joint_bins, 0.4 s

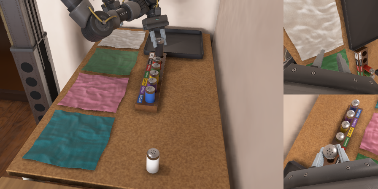R joints 36 8 -54 86 11 -113 95, 561 -149 163, 24 -44 -86, -88 -48 0, 39. L joints -4 23 -43 133 10 -98 90, 337 161 134, 34 -5 -94, 74 -61 30, 40. Torso joints 906. Base. Camera 503 -1211 677, -2 80 -61, 100 3 0

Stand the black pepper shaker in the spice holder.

127 108 116 86 132 152 141 79 129 128 127 128 127 127 130 93 128 128 128 128
